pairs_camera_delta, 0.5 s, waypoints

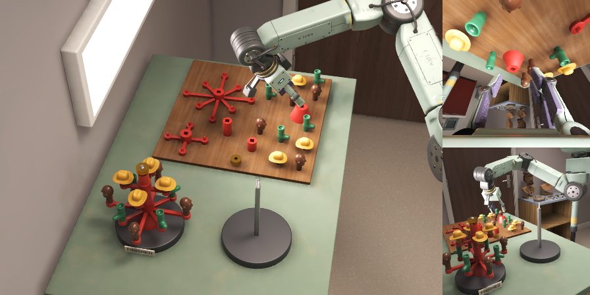R 181 -138 1851, 49 39 78, -50 -61 61, 55. Base. Camera 1320, -2 -70 -71

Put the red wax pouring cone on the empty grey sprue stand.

position x=+14 y=-5 z=+6 rotation rx=+0.7 ry=+30.6 rz=+30.9 | base forward=+0 left=+0 turn_left=+0.0
